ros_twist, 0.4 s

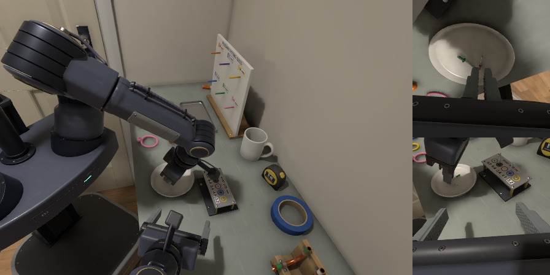R 515 56 83, -22 81 -54, 96 26 0, 110. L 395 174 37, -41 0 -91, 1 -100 0, 8. Camera 645 -166 591, -29 68 -67, 88 47 9

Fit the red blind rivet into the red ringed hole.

right_twist: {linear: {x: 0.000, y: 0.000, z: 0.000}, angular: {x: 0.00, y: 0.00, z: 0.00}}
right_gripper: {position: 0.110}
left_twist: {linear: {x: -0.006, y: 0.000, z: 0.007}, angular: {x: 0.00, y: 0.00, z: 0.00}}
left_gripper: {position: 0.005}
